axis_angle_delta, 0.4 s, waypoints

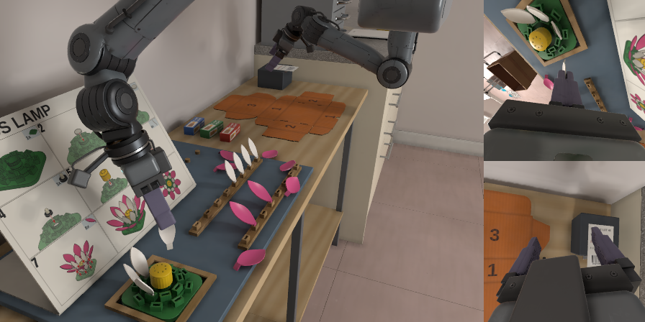R 494 -309 133, 60 -11 -79, 27 -90 33, 94. L 231 680 107, -31 -11 -94, 78 -59 -19, 2. Base. Camera -158 1121 512, 43 -78 -46, -88 -48 0

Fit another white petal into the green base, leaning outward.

right position: 0.0 0.0 0.0
left position: -0.3 3.5 -0.9; rotation: 0.07 -0.02 -1.00 4.2; gripper: 0.0
base: 0.0 0.0 0.0
